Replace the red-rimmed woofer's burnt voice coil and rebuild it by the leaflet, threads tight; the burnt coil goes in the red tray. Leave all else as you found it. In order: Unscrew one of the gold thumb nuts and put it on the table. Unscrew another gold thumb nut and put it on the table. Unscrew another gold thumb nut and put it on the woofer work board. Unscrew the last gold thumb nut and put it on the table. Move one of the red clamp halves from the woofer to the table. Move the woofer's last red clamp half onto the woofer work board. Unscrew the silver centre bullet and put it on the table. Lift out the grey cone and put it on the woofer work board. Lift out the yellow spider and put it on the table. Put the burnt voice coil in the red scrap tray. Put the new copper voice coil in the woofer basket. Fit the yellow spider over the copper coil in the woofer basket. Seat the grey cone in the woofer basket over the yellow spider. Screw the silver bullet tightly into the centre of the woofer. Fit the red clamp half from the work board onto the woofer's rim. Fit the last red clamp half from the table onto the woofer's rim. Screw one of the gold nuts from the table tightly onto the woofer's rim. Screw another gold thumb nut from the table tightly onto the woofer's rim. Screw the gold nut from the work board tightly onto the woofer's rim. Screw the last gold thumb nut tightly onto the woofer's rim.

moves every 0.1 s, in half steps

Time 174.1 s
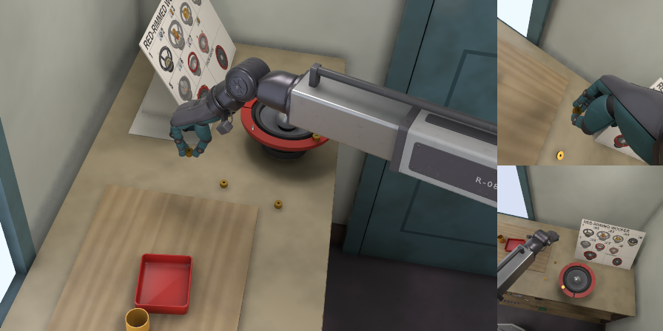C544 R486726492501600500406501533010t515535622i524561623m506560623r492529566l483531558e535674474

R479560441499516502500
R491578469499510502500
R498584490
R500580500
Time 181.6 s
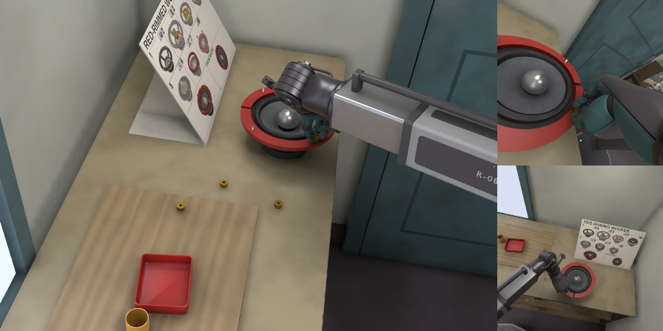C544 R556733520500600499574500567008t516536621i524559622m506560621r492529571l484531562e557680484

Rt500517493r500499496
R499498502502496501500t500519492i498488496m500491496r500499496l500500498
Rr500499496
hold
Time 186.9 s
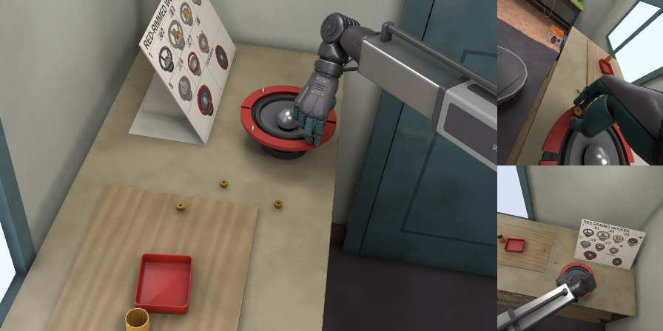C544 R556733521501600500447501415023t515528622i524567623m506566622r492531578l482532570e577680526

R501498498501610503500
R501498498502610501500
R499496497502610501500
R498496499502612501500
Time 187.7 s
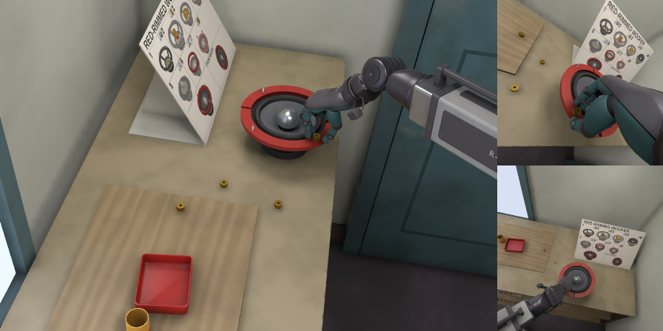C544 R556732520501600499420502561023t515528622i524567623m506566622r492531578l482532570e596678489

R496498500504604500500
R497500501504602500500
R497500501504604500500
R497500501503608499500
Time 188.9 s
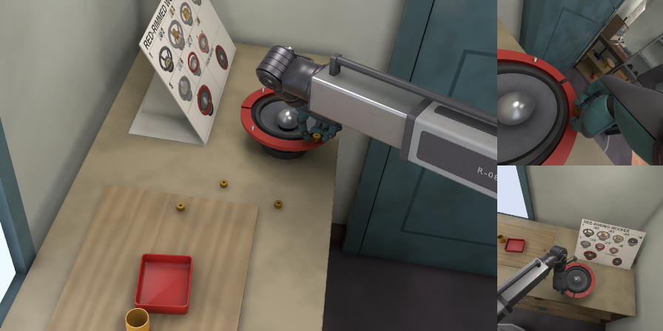C544 R555733521499600501599501516023t515528622i524567623m506566622r492531578l482532570e548680495

R499498502497534496500
hold
hold
Rt500502500
Rt500505500i499496500m500497501
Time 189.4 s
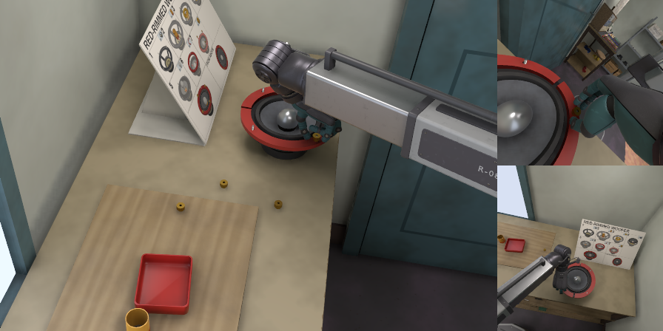C544 R556733521501600500600499501022t515529622i524567623m506566622r492531578l482532570e546680500

Rt500506500i499495500m500496501
Rt500506499i500495499m500496500
Rt500501500i500499500m500499500
Rt501507497i500497499m500496498r500500499l501500499
Rt502514495i499493499m500493497r500499496l501499497
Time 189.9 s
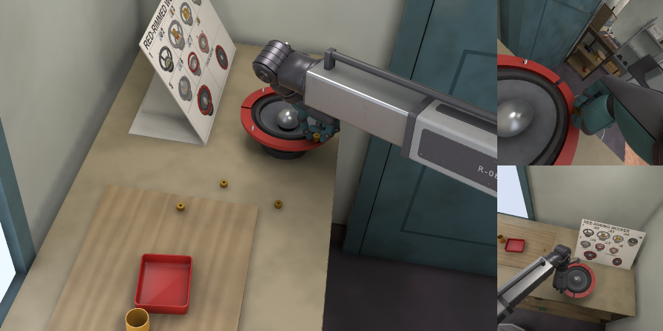C544 R556733521501600500600499501013t515534622i524562623m506562623r492531578l482532570e546680500

Rt502516494i499492498m500492497l502499496
Rr500499496l502499496
R500500500499468502500i499493498r500499496l502500496
R500500500499422502500t502515494r500499496l501499496
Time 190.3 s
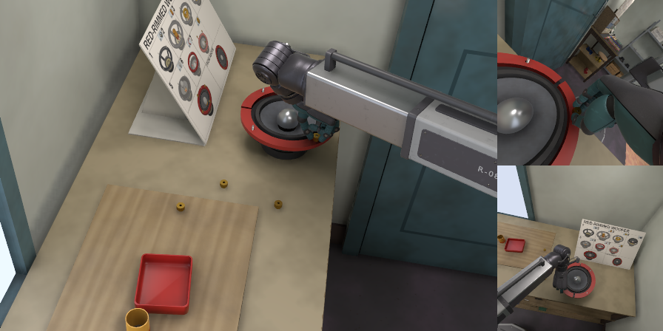C544 R555733521500600499599500511009t515536621i524560622m507560622r492530574l483531565e547680497

R502500501500398500500t502516494i498492498m499493497r500499496l501499496
R502498501500392500500t502518493i498491498m499492497r500499496l501499496
R502498501500388500500t502520491i498490497m499491496r500499496
R502500501502388501500r500499496l501500498
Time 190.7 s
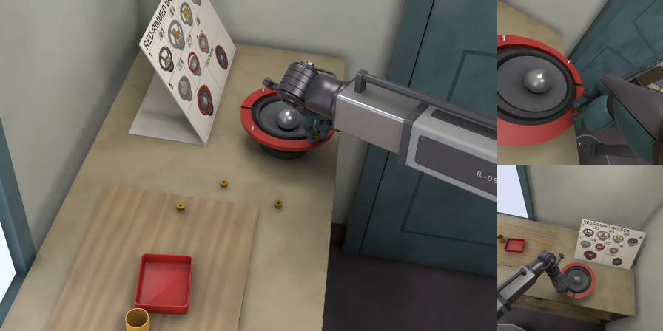C544 R556733520501600499562501579008t515536622i524560622m506559622r492529569l484530560e561680481

R502498501502388501500t502518492i498492498m500493497r500499496l500501498
R502498501499388502500t502519492r500499496
R502500501499390502500t502520491i498491498m500492497l500501499
R500500500499392502500
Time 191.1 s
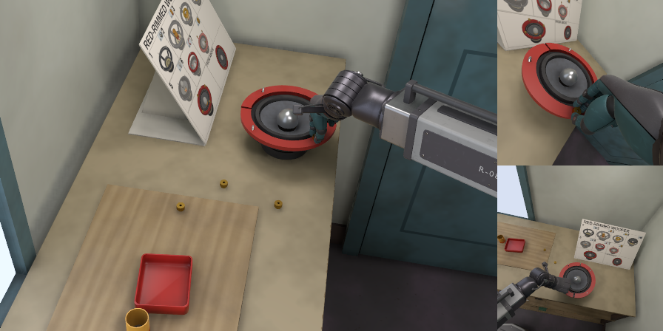C544 R556733520501600499483501599008t516537621i523560622m506559622r492528566l483530558e582679477

R500498500499394502500t501518492m500493496r499501498l500501499
R499500502498398504500t501516493m500493497
R499500502498398504500t501515494i499492498r499501498
R499498502498394504500r500500498
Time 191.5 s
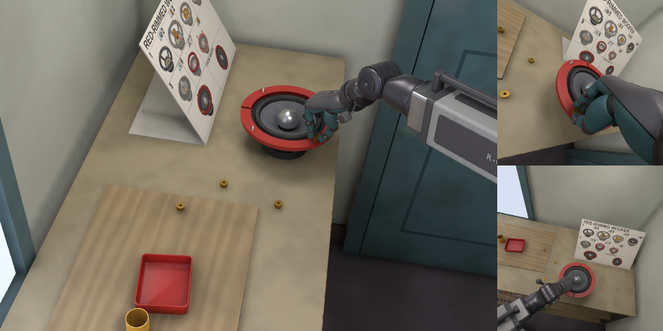C544 R556733521502600500419501558008t514537621i523560622m506560622r492529565l483531556e595679487

R499500502496390503500
R499500502496388503500i499493498
R497500501497388501500
R497500501497390501500t503513495i499495499m500494498
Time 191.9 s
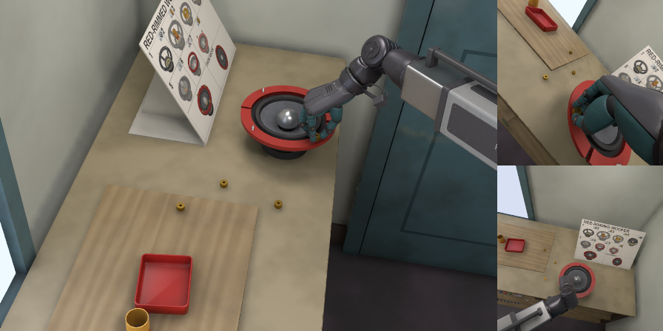C544 R556733521501600501402501479008t514536621i524559622m506560622r492529564l483531556e595679508

R497500501496390500500m500495498
R497500501496388500500t503512495i499496499
R497500501496388498500t502511496i499497499m500496498
R497500501496388498500
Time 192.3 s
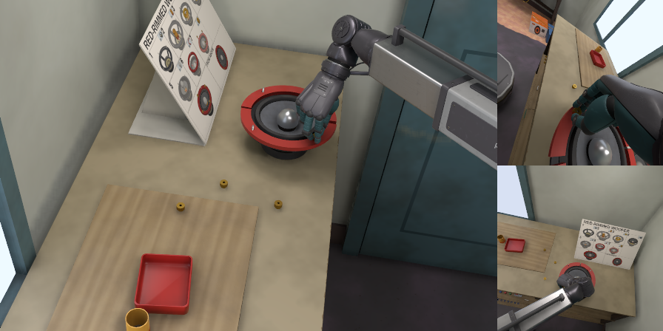C544 R556733521499600501449501414009t515535622i523559622m506560622r492529564l483531556e580680525

R497500501496410498500t501507498i500498500m500498499
R497500501497456496500t500501500i500499500m500500501r500500499
R498500499499486497500t499500500i500499500m500501500r500500501
Rt500499500i500501500m500501500r499500500
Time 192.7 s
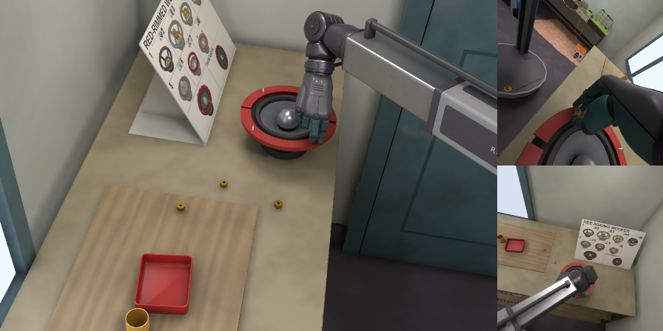C544 R556733521500600500488500401011t515534622i524560622m506560623r492529564l483531556e569680528

Rr500500499
Rt500499499i500502500m500502500r500500499
Rt500496499i500505500m500506500r501500500l500500501
Rt500494499i500505500m500508500r500501505l500500502
Rt500495500m500505500l500500506
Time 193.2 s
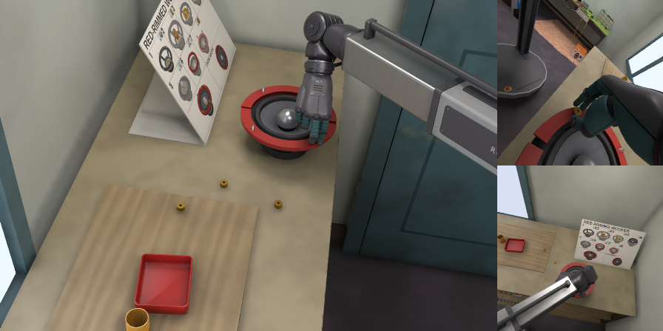C544 R556733521500600500488500401020t515530621i524564623m506566622r493529565l483531557e569680528

Rt500498500m500501500l500500510
R500500500500522500500t500500501r499502509l499501507
R500500500500564500500l500501508
R500500500500596500500m500499501r499501506
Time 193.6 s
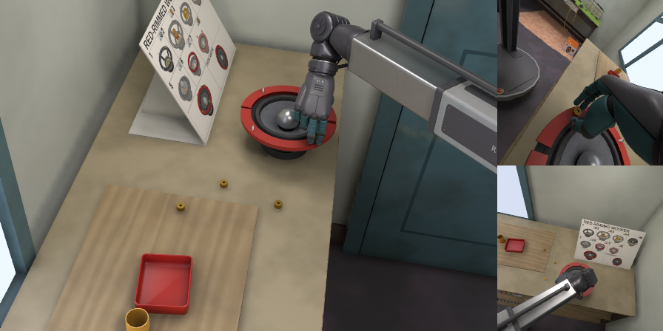C544 R556733521500600500475500403023t515528622i524566623m506567622r492530573l482532565e575680527

R501498498502608501500r500501503l500501505
R501498498502610501500l500501502
R501498498502612501500l500500502
R499496497502612501500l500500501
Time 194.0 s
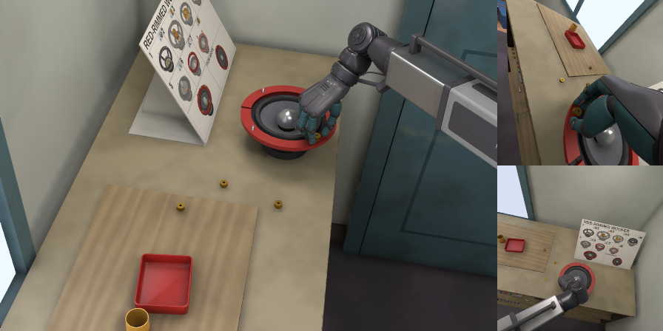C544 R556733521501600500413501451023t515528622i524566623m506566623r492531578l482532570e592679514

R498496499504612502500
R498498499504612502500
R499498497504612502500
R498498499504610500500
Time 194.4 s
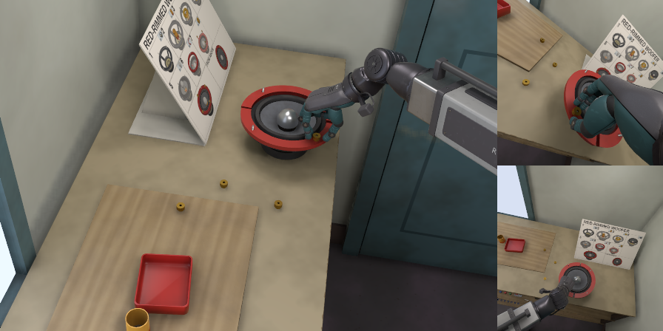C544 R556732521501600499409501542023t515528622i524566623m506566623r492532578l482532571e597679492

R498498499504604500500
R497500501504602500500
R497500501503604499500
R496500503504606497500
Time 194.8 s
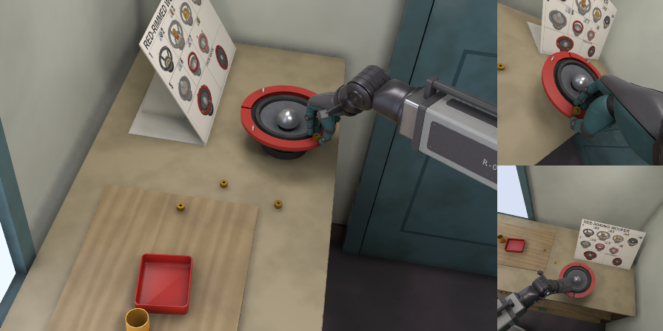C544 R556732520500600498456501590023t515528622i524566623m506566623r492532578l482532571e587678478

R496500503504608497500
R495500502504610497500
R496500503504612497500
R496502503502610496500
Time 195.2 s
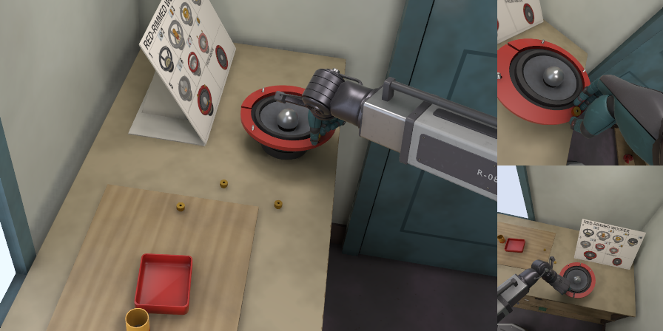C544 R556733520499600500544501590023t515528622i524566623m506566623r492532578l482532571e567679478

R497502501502612496500
R497500501499610497500
R496500503499612497500
R496500503499600497500
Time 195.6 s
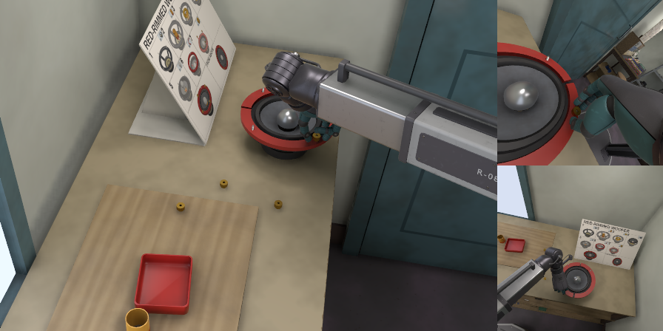C544 R556733520499600500593501537023t515528622i524566623m506566623r492532578l482532571e550680493

R496500503499560497500
hold
hold
R500500500498500499500t500501500i500502501m500499500
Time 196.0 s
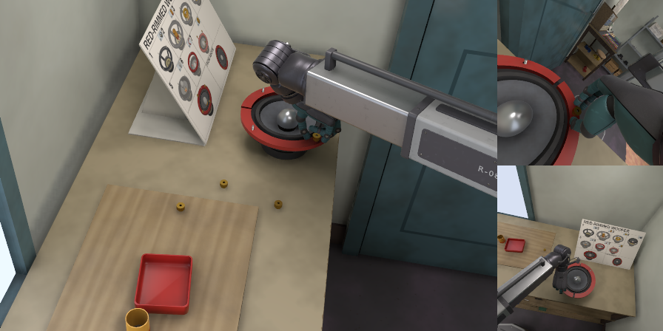C544 R555733521500600501600500501023t515528622i524566623m506566623r492532578l482532571e546680500

Rt500504500i500498501m500495500
Rt500505500i500496500m500494500
Rt500505500i500492499m500494500
Ri500497500m500499500
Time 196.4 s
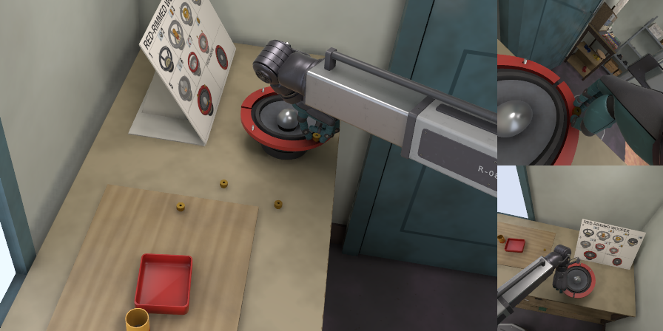C544 R556733521500600500600500501014t515533622i524563623m506561623r492532578l482532571e546680500

Rt501507498i499496499m500496498r500499499l501500499
Rt502513495i499494499m500493497r500499496l501499496
Rt501512496m500493497l502499496
Rt501512495i499493498m500493497r500499496l502499496
R499498502500472500500t501513495m500493497r500499496l502500496
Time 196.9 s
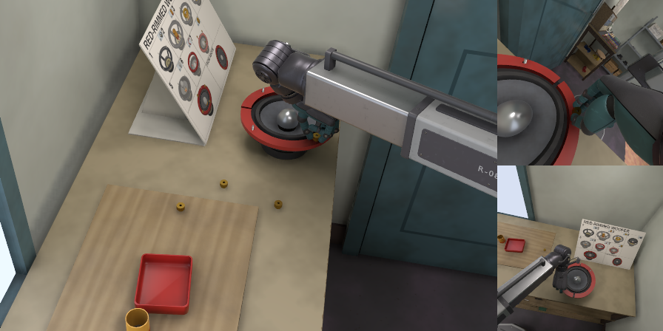C544 R556733521500600500600500501010t515535622i524560622m506559623r492531575l483531566e546681500

R500500500499426502500t501515494i499492498m500491497r500499496l501499496
R500500500500398500500t502515494r500499496l501499496
R500498500500390500500t502517493i498490497m499490496r500499496l501499496
R500498500500390500500t502519492m499489495r500499496
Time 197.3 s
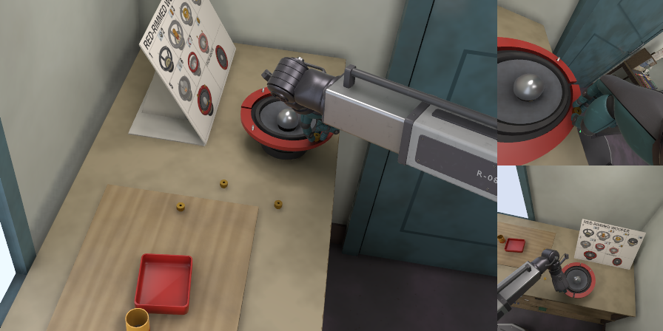C544 R556733520500600499578500563009t515535621i524559622m506559623r492529571l484530561e556680485

R502498501500390500500t502517494i498492498m499490496r500499496l500500498
R502498501500390500500m500491496r500499496l500500498
R500498500499390502500t502520491i499490497m500490495r500499496l500501499
R500500500498390504500t501518493i499491498m500491496r500500496l500501499
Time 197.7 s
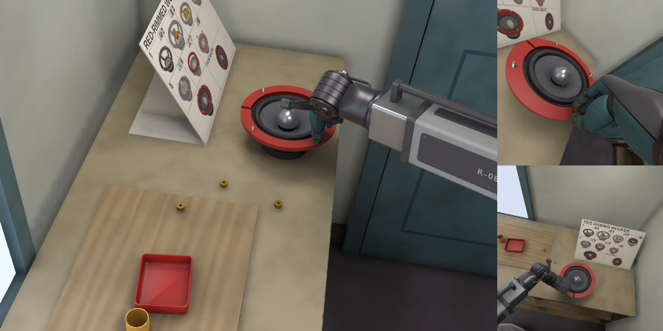C544 R556733520501600499505501600008t515535622i524559622m506558623r492528567l483530558e576679476

R501500498500394504500t501513495i499494498m500493497l500501499
R500498500501396503500t500508497i499496499m500495498
R500498500499398502500t500505498i499497499m500496498
R500500500496398503500t500502499i499498500m500497499r499501499l501500503
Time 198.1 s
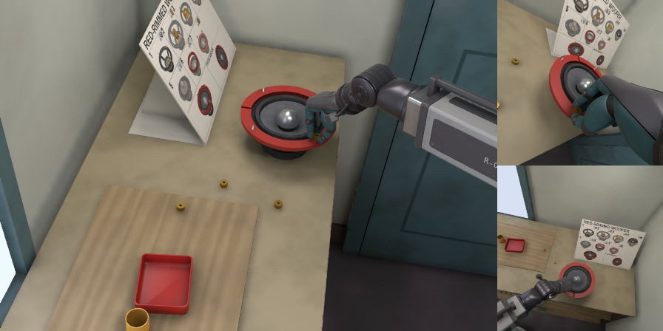C544 R556733521502600500433501574009t515535622i524560622m507560623r492528565l483531557e592679483

R500500500496394503500r499501502l500500505
R500500500496390503500t501504499m499495498r499501503l500500505
R499500502496388503500t502509497i499495499m499492497r500501500l500500503
R499500502496388503500t502513496i499493498m499490496r500500497l501500500
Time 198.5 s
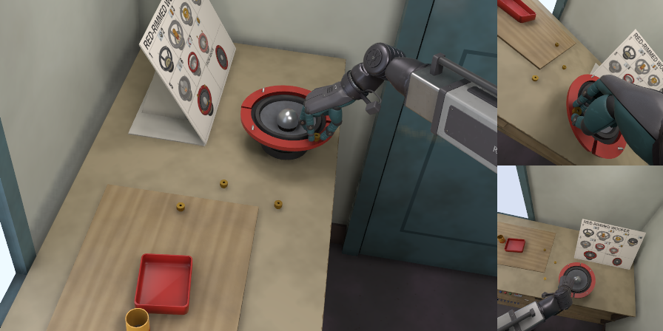C544 R556733521501600501401501513010t515535622i524560622m506560623r492529568l483531560e596679502

R500500500496390500500t502513495i499493498l501500498
R500500500496390500500r500500496l501500498
R499500502496388500500t502515494i498492498m500491496r500500496
R499500502496390498500t503520491i498490497m500488494l501500499
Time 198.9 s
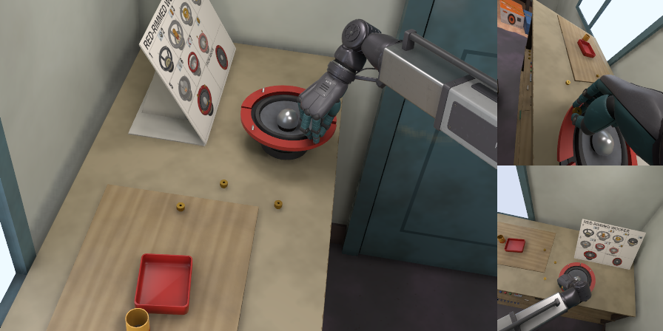C544 R556733521500600501424501435008t515536621i524559622m505559623r492529566l483531558e585680522

R497500501496392498500
R497500501496408498500t502512495i499494498m500493497r500500499
R498500499498450499500t500502500i500499500m500499500r500500501l500500501
R500500500t499499500i500501500m500501500
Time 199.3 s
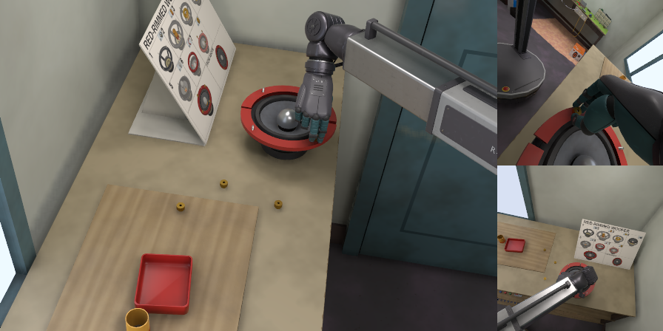C544 R556733521499600500488500401009t516535622i524560622m506559623r492529565l483531557e570680528

Ri500501500m500502500
Rt500500499i500501500
Rt500499500i500501500m500501500
Rt500496500i500504500m500504500
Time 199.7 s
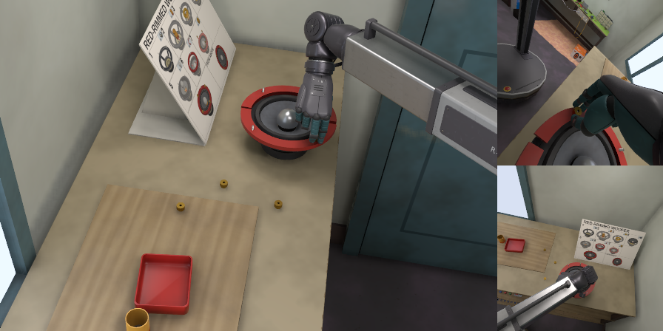C544 R556733521500600500488500401013t515533622i524561623m505561623r492529566l483531558e570680528

Rt500495500i500506500m500507500r500500503l500501504
Rm500507499r499501507l500501506
Ri500502500m501503500r499501505l500499507
R498500499501518498500m501500500r499501503l500501508
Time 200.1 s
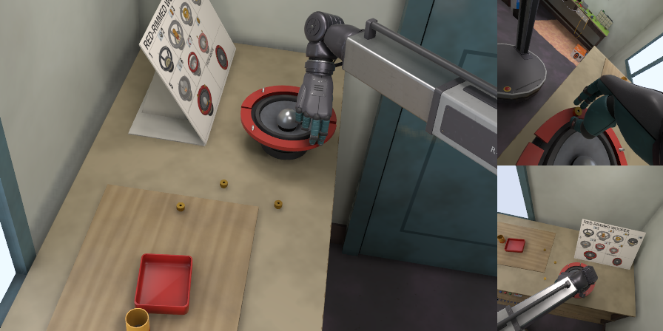C544 R556733521500600500487500401023t514529621i524566623m506568623r492530572l482531564e570680528

R498500499501560498500r500501503l500501505
R500498500500594500500m500499500r500501503l500502504
R503498499502608501500r500501503
R501498498502612501500i500501500r500501503l500501502
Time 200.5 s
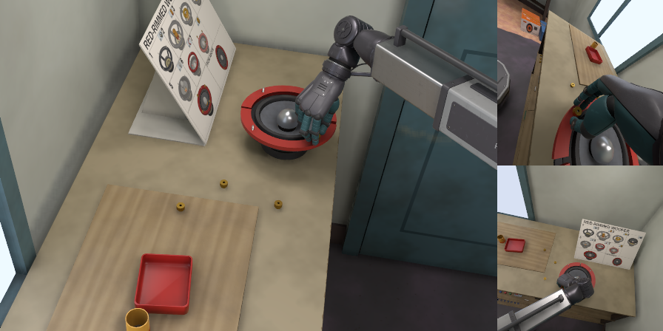C544 R556733521501600500427501432023t515528621i524566623m506567623r492531576l482532568e584680523

R499498497501612503500
R498498499502610501500r500500502l500500502
R500496500504610502500
R498496499504612502500
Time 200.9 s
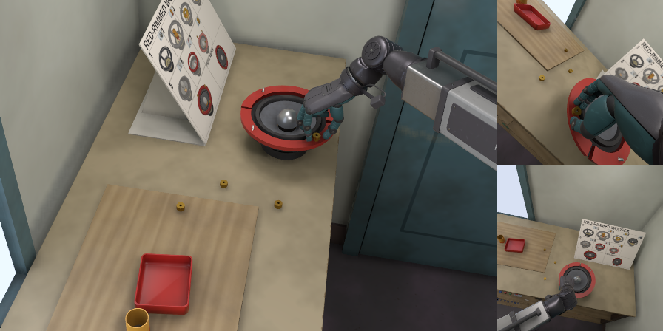C544 R556732521501600499400501509023t515528621i524567623m506567623r492531578l482532570e596679504

R499498497504612500500l501500501
R498498499504610500500
R498498499504606500500
R498500499504602500500
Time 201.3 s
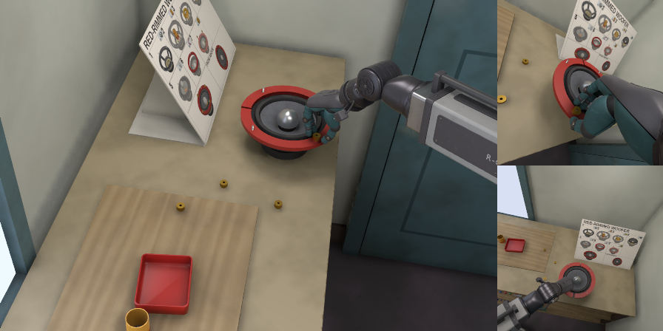C544 R557732520501600498431501572023t515528621i524567623m506567623r492531579l482532570e593678484

R496500500504602500500
R495500502503604499500
R496500503504610497500
R496500503504612497500
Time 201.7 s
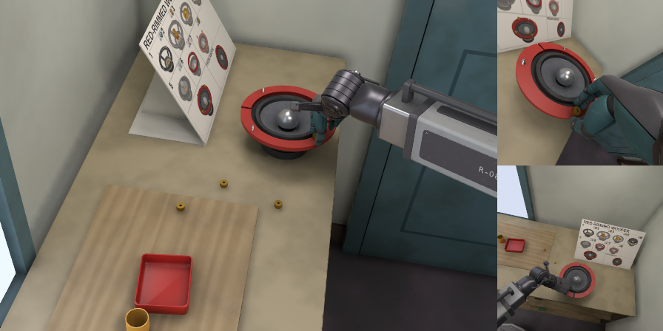C544 R556732520499600499513501599023t515528621i524567623m506567623r492531579l482532570e578679476

R496500503504612497500
R496502503502612496500
R496502503501610498500
R496502503499612497500
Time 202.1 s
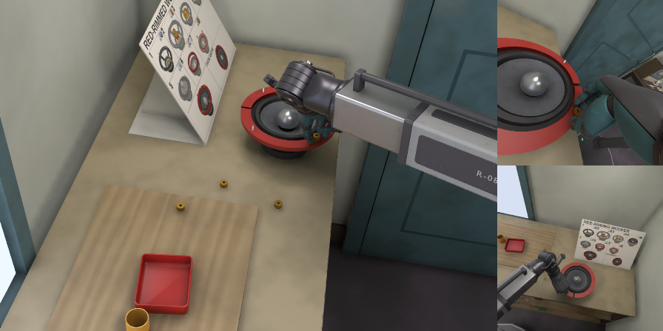C544 R556733520499600500575501566023t515528621i524567623m506567623r492531579l482532570e557680483

R497500501499612497500
R496500503499602497500
R498500504497562496500
R499500502497524496500
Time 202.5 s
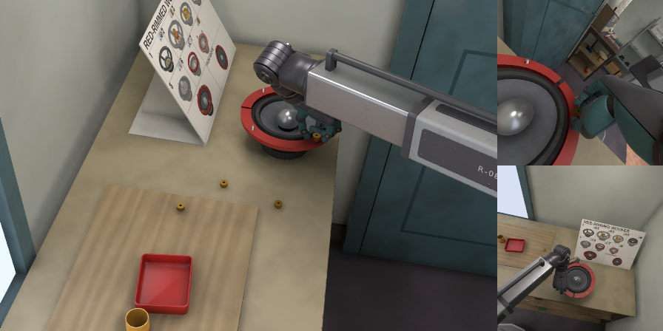C544 R556733521500600500600500501023t515528621i524567623m506567623r492531579l482532570e547680499

R500498500
hold
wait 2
Rt500502500i500499500m500497500
Rt500504500i500496500m500495500
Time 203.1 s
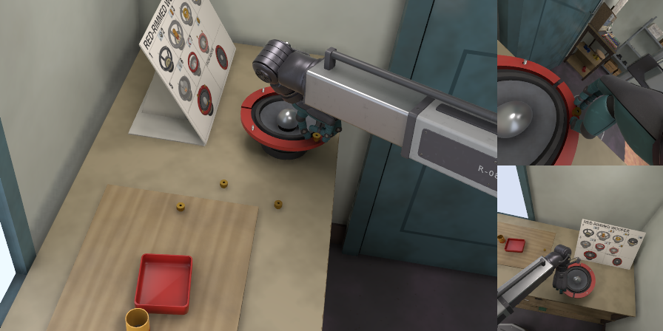C544 R556733521501600500600499501023t515529621i524567623m506566623r492531579l482532570e546680500

Ri500492500m500495500
Rt500504500i500497500m500495500
Rt500503501i500497500
Rt500503501i500498500
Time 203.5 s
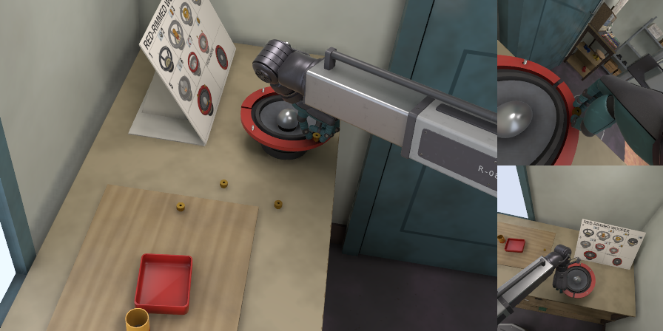C544 R556733521501600500600499501014t515532622i524562623m506561623r492531579l482532570e546680500

Rt501502499i499498500m500498499r500500499
Rt501508496i499496499m500495497r500499496l501500498
Rt502512495i499495499m500493497l501499496
Rt501514495i499494499m499492497r500499496l502499496
R500500500499474502500r500499496l502499496
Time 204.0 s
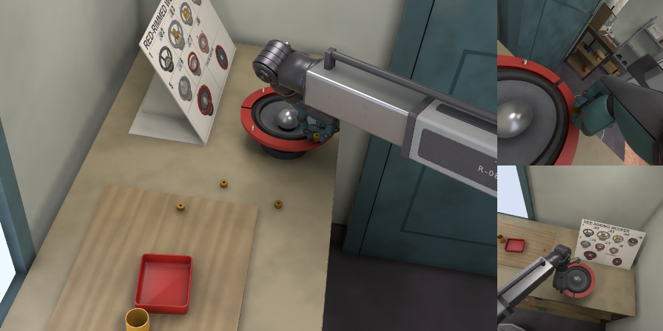C544 R556733521501600500600499501010t515534621i524560622m506560622r492531575l483531567e546680500

R500500500499430502500t501514495i499493498m499491497r500499496l501499496
R501500498500400500500t501515494i499492498r500499496l501499496
R501498498500390500500t501518493i499491497m500490496r500499496l501499496
R500498500500390500500t501520492r500499496l501500496
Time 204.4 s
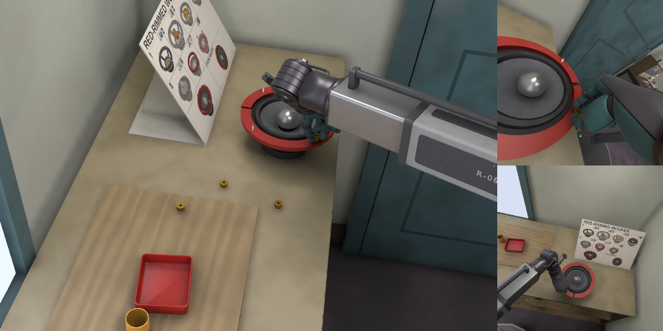C544 R556733520500600499572501569008t515535621i524559622m506558622r492529571l484530561e555680485

R500498500502390501500i498490497r500499496
R502498501502390501500r500499496
R502498501499388502500t502520491m500490495r500499496l500500498
R502500501499390502500
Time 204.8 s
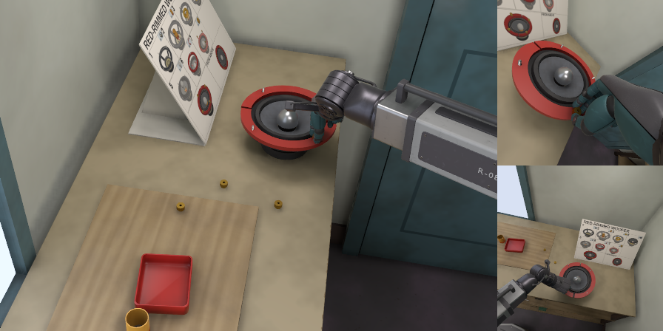C544 R556733520501600499508501600008t515535621i524559622m506558623r492528567l484530558e576679476

R503500499499392502500
R500498500499394502500t501516494i498491498m500492497r500500497l500501499
R500498500499398502500t501513495m500491496
R500498500498398504500t501512496i498492498m500492497l500501500
